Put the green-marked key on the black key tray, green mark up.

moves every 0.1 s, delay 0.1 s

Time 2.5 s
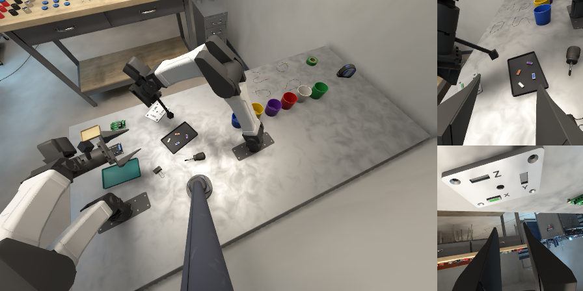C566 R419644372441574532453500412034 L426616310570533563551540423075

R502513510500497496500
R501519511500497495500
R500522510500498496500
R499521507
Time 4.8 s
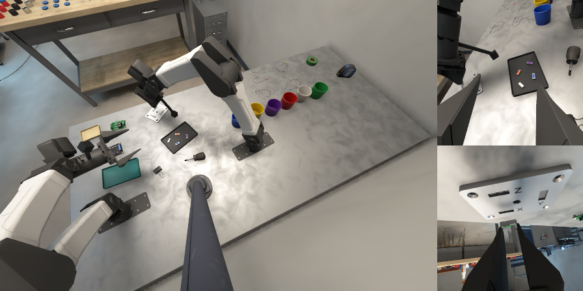C566 R422646373441577525463502407019 L426616310570533563551540423075

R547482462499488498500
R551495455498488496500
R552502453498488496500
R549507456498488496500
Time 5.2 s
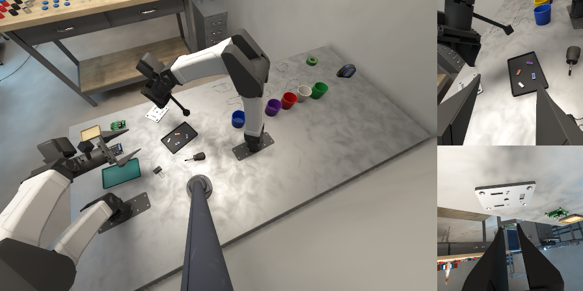C566 R437639361440578518475503403019 L426616310570533563551540423075

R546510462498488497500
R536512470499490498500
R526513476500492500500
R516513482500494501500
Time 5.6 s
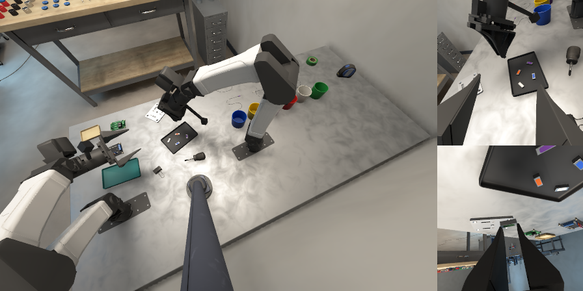C566 R454643347441581508489501401019 L426616310570533563551540423075

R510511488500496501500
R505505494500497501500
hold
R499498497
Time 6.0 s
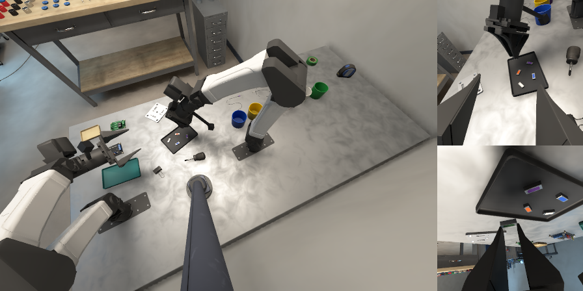C566 R459647343442581504494501400019 L426616310570533563551540423075

hold
R499499498500499501500
R499505499500500497500
R498512499500500493500
R498516499500500492500
R497515499500501493500
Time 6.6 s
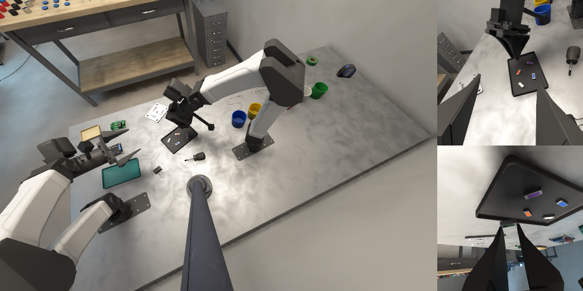C566 R459651342447585504494501400019 L426616310570533563551540423075

R497511500500501495500
R496508500499500497500
R497505501499500498500
R496503501
